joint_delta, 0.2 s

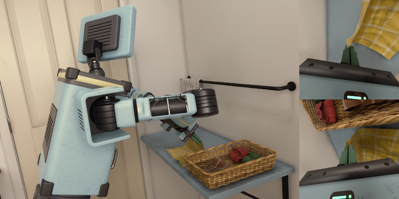R joints 111 23 -110 111 42 -79 17, 533 -80 902, 63 -7 -77, -77 9 -64, 2. L joints 113 34 -112 111 39 -64 -1, 561 126 903, 64 -7 -77, -76 10 -64, 2. Torso joints 445. Base. Camera -157 -1036 1352, 42 89 -17, 89 -44 -13

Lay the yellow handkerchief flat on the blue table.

R487496493531480467533498 L487510496538472477526498 B500500500
